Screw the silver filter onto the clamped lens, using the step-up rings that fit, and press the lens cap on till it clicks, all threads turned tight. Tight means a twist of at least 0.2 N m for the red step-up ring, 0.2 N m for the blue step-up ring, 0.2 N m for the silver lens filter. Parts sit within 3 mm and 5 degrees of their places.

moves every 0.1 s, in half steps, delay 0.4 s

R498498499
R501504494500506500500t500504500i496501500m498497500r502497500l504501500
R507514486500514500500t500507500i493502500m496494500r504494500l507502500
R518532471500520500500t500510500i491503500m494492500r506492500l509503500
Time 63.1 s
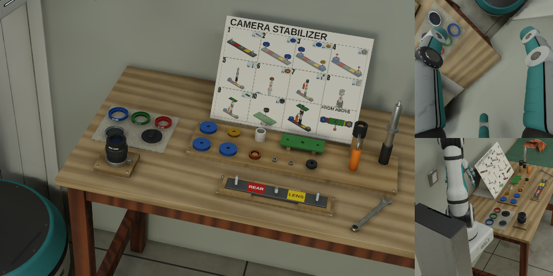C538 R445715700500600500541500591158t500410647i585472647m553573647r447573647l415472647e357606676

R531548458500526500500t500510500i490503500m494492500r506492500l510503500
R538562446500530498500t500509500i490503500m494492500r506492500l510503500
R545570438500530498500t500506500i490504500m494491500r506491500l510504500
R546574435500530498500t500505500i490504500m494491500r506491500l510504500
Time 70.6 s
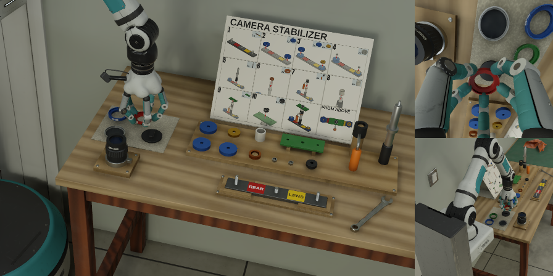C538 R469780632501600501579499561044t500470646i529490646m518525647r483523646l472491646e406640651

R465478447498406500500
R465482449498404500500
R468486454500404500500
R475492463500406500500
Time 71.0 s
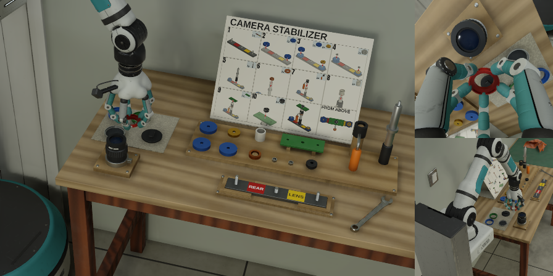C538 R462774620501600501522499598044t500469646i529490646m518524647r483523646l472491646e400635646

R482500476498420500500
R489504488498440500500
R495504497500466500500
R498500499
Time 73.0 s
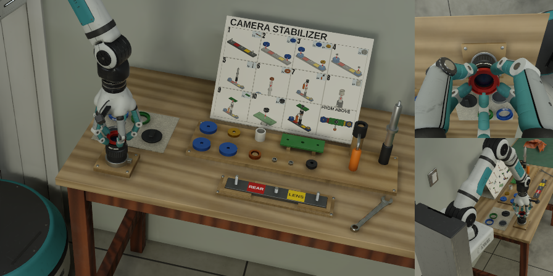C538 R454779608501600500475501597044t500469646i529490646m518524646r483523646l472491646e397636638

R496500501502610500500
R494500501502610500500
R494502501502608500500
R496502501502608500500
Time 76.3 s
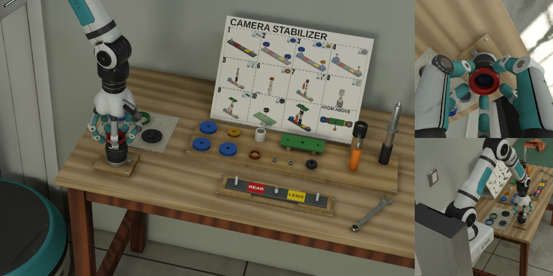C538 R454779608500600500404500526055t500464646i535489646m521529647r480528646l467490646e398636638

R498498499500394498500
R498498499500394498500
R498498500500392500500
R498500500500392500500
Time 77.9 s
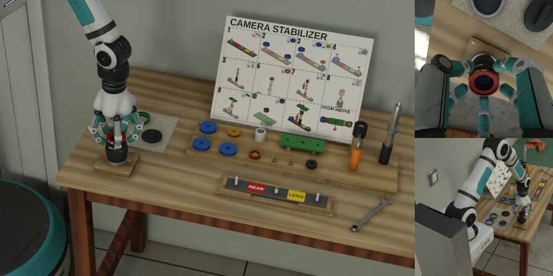C538 R454779608500600500579500439057t500463646i535489647m521530647r479529646l466489646e398636638

R498498499498392500500
R498498499498392500500i499500500m500499500
R498498500500402500500t500503500i496501500m497496500r502497500l503501500
R498498500500418500500t500504500i495502500m497495500r503496500l504501500
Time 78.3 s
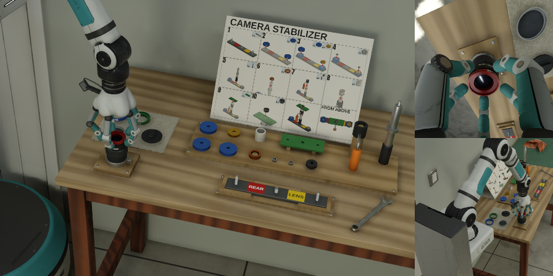C538 R454779608500600500599500514057t500463646i535489647m521530647r479529646l466489646e398636638

R498500499500448500500t500504500i495502500m497496500l504501500
Rt500504500i495502500m496495500r503496500l504501500
R498498500500526500500t500504500i495501500r503496500l504501500
R498498500500572498500t500504500i499500499m500499499r500500501l499500500
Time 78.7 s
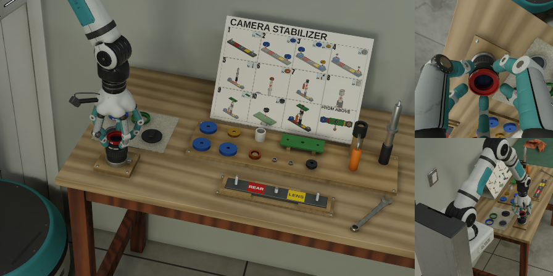C538 R454779608500600500561500579056t500464646i534489647m521529647r479529646l466489646e398636638

R498498500500598498500t500502499i496502498m497496498r502497499l504501499
R498498499502606500500t500505498i491504496m493492496r505493496l509503496
R498498499502608500500t500508496i487506494m490489494r508488494l514504494
R498498499500608500500
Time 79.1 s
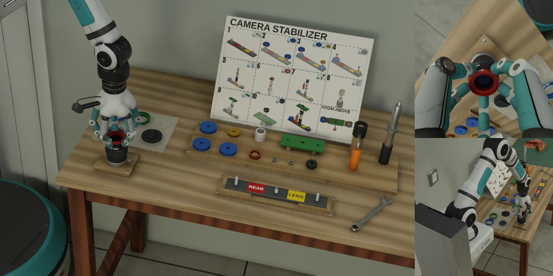C538 R454779608500600500548500588046t500469647i529490647m518525648r482526647l470490647e398636638

R498498500500608500500i488505495r506489495l512503495
R498498500500608500500
R498496499502608500500
R498496499502608500500
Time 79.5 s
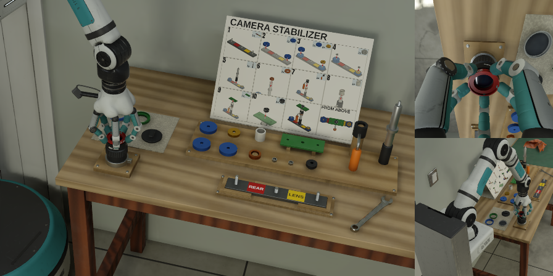C538 R454779608500600500595500531045t500470646i528490646m518524647r483525646l471491646e398636638

R498498499500608500500
R496496499500606500500
R496496499500606500500
R496498499500608500500
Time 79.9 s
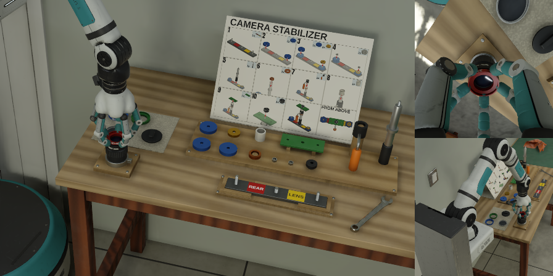C538 R454779608500600500589500454044t500470646i528491646m518524647r482525646l471490646e398636638

R496496501500608500500r506489495l511505496
R496496501500608498500
R496498501501608498500
R496496501502608500500
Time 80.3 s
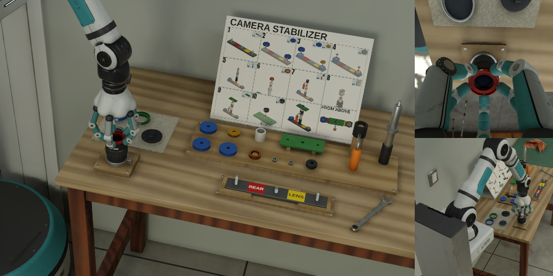C538 R454779608500600500529500404044t500470646i528491646m518524647r483525646l471490646e398636638

R496496501502608500500
R498498500500606500500
R498496500500606500500i489505495m491491495l511504495
R498496500500606500500t500503499i495502498m496496498r503495498l506502498
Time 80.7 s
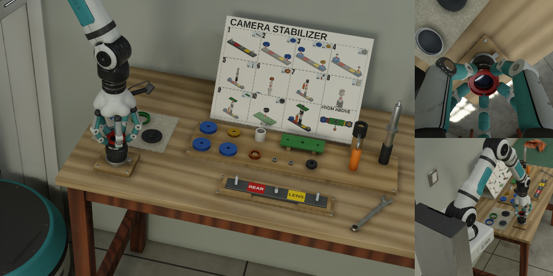C538 R454779608501600500452500412044t500470646i528491646m518524647r482525646l471491646e398636638

R498496500500604500500t500499500i500500501m501500500r500500501l501500500
R498496500500576500500i501500500r500501500l499500500
Rm500501500r499500500
R498498500500478500500t500499500i501500499r499500499l499500500
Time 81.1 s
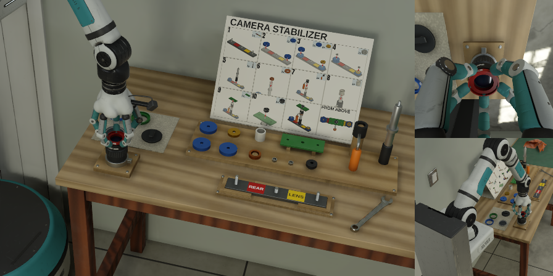C538 R454779608500600500404500472044t500470646i528491646m518524647r482525646l471491646e398636638

R498498500500430500500t500498500m500502500r499501500l499499500
R498498500500402500500t500496500i504499500m502503500r498503500l496499500
R498498499500392500500i503499500r498503500l497499500
R498498499500392500500t500499500i503499500m502503500
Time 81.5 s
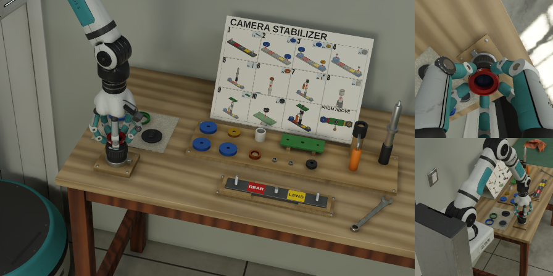C538 R454779608500600500403500525047t500468646i530490647m520525647r482526647l469490647e398636638

R498500499500392500500t500499500i502499500r499501500
R498500500500392500500r499501500
R498498500500394500500l499500500
R498498500500394500500
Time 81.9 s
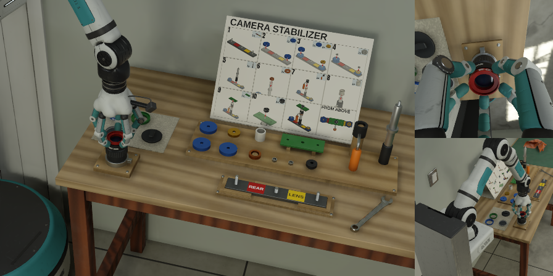C538 R454779608500600500407500463053t500465646i533489647m520527647r480528647l467489647e398636638

R498498499500392500500
R498498499500392500500
R498498499500394500500
R498498500500394500500
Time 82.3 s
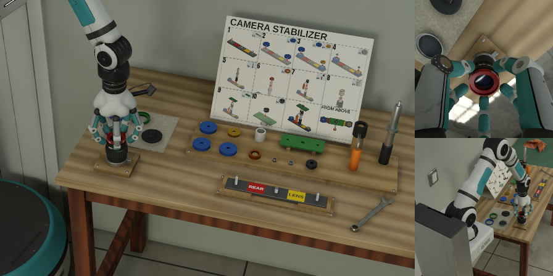C538 R454779608500600500462500408056t500464646i535489647m521529647r479529647l466489647e398636638

R498498500500392500500
R498498500500392500500
R498498499500394500500
R498498499500394500500
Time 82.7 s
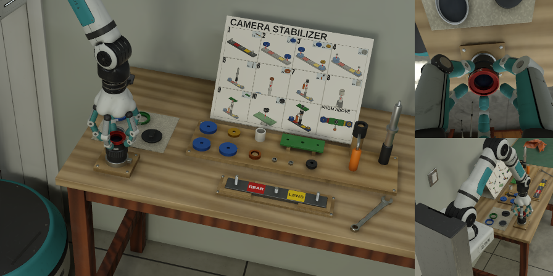C538 R454779608500600500539500408057t500464646i535489647m521529647r479530647l465489647e398636638

R498498500500392500500
R498498500500392500500
R498498500500392500500
R498498499498394500500i499500500m499499499r500499500l501500500
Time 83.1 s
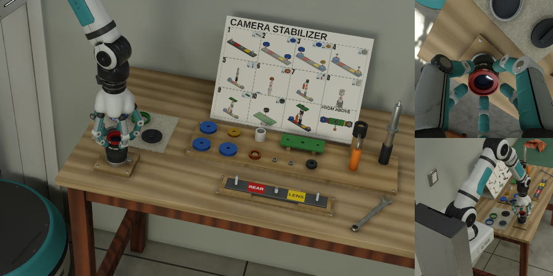C538 R454779608500600500593500463057t500464646i535489647m521529647r479530647l465489647e398636638

R498498499498394500500t500503501i496502500m497496500r502497500l504501500
R498498500500396500500t500504500i495502500m497495500r503496500l505501500
R498498500500424500500t500505500i495502500m497496500r503496500l505501500
R498498500500464498500t500506500i495502500m497496500r503496500l505502500
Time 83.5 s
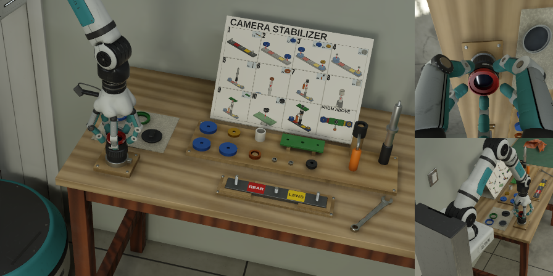C538 R454779608500600500591500541057t500464646i535489647m521529647r479530647l465489647e398636638

Rt500505500i498500500m499499500r503496500l504501500
R498498499500500500500t500502499i495501498m498496498r502497498l504502498
Rt500505497i490502496m495491496r505493496l508503496
Rt500508496i486504494m492487494r508490494l512504494
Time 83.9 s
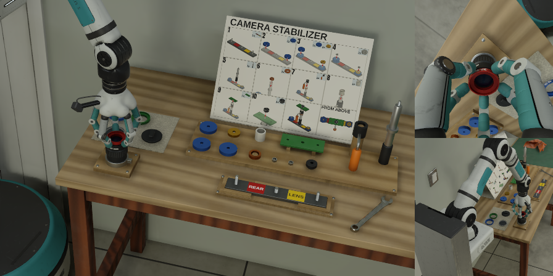C538 R454779608500600500543500590049t500467647i531490647m519526647r481526647l469490647e398636638

R498498500500528500500t500511495i483505492m490485492r510486493l516505493
R498498499500570500500t500512495i482506491m489484491r510486492l517506492
R498498499500598500500l517505492
R496498499500606498500
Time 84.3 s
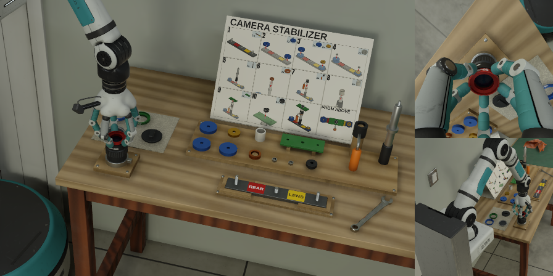C538 R454779608500600500540500592045t500469647i530491647m518525647r482525646l471491647e398636638

R496496499501608498500
R496496499502608500500
R496498501502608500500
R496498501500608500500
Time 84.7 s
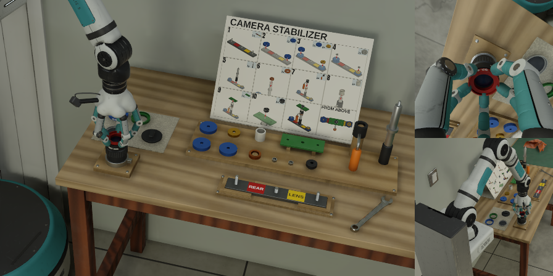C538 R454779608500600500574500567043t500470646i529491646m517524646r483524646l472491646e398636638

R496496501500608500500
R498496500500608500500
R496496501502608500500
R496496501502606500500
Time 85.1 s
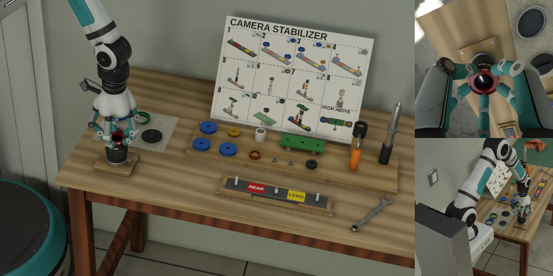C538 R454779608500600500600500494043t500470646i529491646m517524646r483524646l472491646e398636638

R498498500500606500500
R498496500500608500500i482504492r509486493l517503493
R498496500500608498500
R498496500500608498500
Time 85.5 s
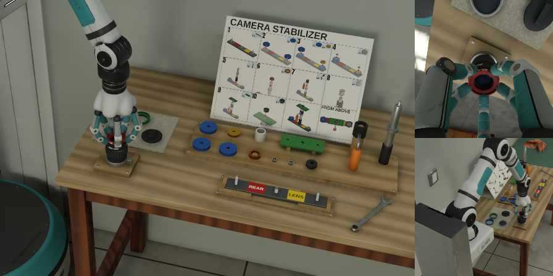C538 R454779608500600500565500424043t500470646i529491646m517524646r483524646l472491646e398636638

R498496500500608500500
R498496500502608500500
R498496500501608498500
R498496500500608498500
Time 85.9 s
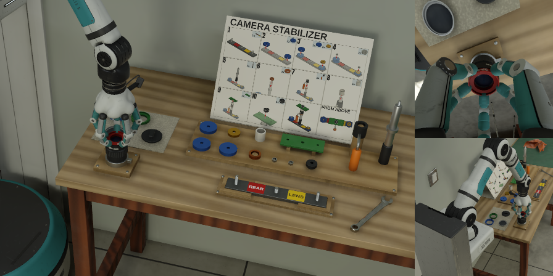C538 R454779608500600500492500400043t500470646i529491646m517524646r483524646l472491646e398636638

R498496500500606500500m490485493r509487494
R498496500500606500500t500506498i492503497m495493497r505494497l508502497
R498496500500608500500t500499500i499500500m500499500r500500501l500501500
R498496500500580500500i501500500m500501500r500501500l499500500
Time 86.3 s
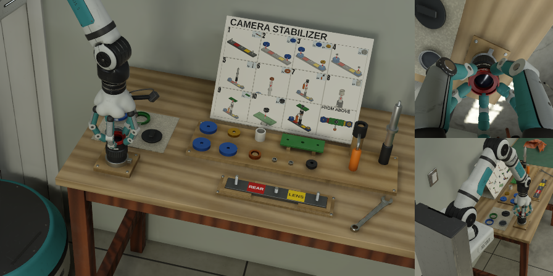C538 R454779608500600500423501436043t500470646i529491646m517524646r483524646l472490646e398636638

Rm500501500r499500500
R498498500500478500500t500500499i500500499r499500499l500499499
R498498500500428500500t500499499i501500499m500501499r499501499l499499499
R498498499500400500500t500496499i503499499m502503499r498503499l496498499
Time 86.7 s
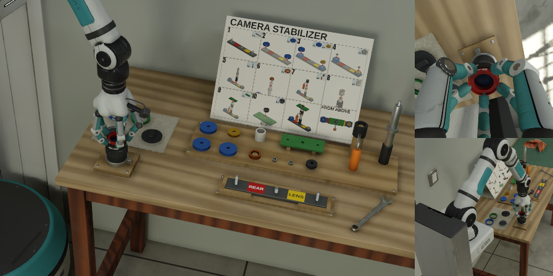C538 R454779608500600500401500510045t500469647i530490647m518524647r483524646l471491646e398636638

R498498499500394500500t500496500i504498500m503503499r498503500l497499500
R498500499500394500500t500498501i503499500l497499501
R498500500500392500500t500499501
R498498500500392500500r499501501
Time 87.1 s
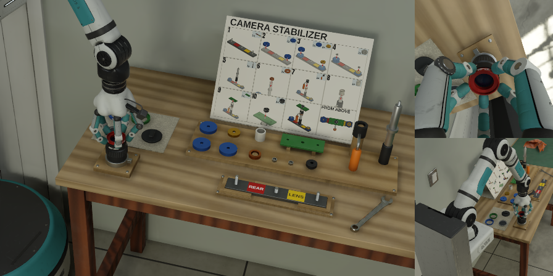C538 R454779608500600500400500501048t500468646i531490646m518526647r481525646l470490646e398636638

R498498500500392500500l499500500
R498498499500394500500r499501500
R498498499500394500500m501500501
R498498499500392500500
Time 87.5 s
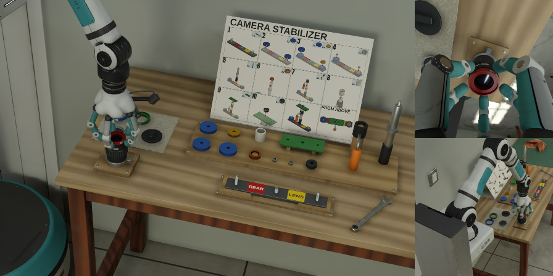C538 R454779608500600500429500430055t500464646i534489646m521529646r480528646l466488646e398636638

R498498500500392500500
R498498500500394500500
R498498500500394500500
R498498499500392500500
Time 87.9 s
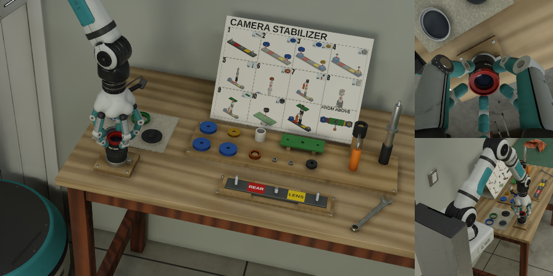C538 R454779608500600500500500400056t500464647i535489646m521529646r479529646l466488647e398636638

R498498499500392500500
R498498500500394500500
R498498500500394500500
R498498500500392500500
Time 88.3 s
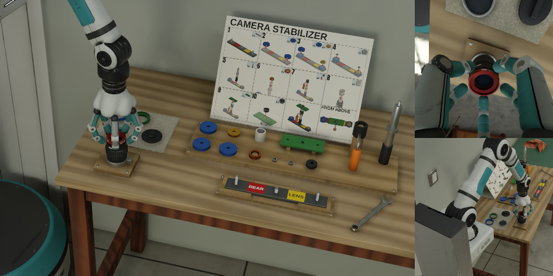C538 R454779608500600500571500430057t500464647i535489646m522529647r478529646l465488647e398636638

R498498499500392500500
R498498499500392500500i501500500m499499499r500501500
R498498500500394500500t500504500i497501500m497496499r502498500l503501500
R498498500500396498500t500505500i495502500m496496500r503497500l504502500
